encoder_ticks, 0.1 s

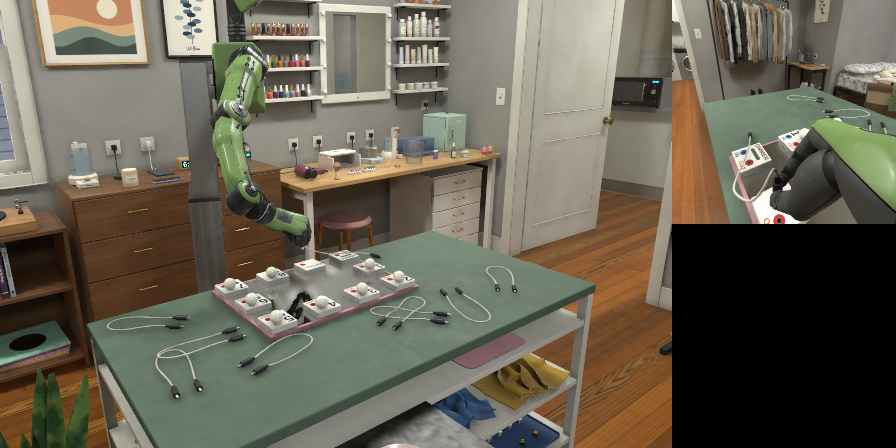R joints -42 61 31 66 98, 138 -636 938, 29 45 -85, 90 -43 8, 1, tips 16 36 124, 16 58 126, 6 44 66, -10 42 59. Torso joints 863. Base. Camera -98 -2019 1415, 23 93 -29, 97 -24 -2
1566,2737,2401,2795,3167,1,16,36,124,16,58,126,6,44,66,-10,42,59,863,0,0,2048

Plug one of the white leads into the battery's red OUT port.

1575,2728,2397,2784,3175,0,16,41,122,16,52,123,6,44,66,-10,42,58,863,0,0,2048
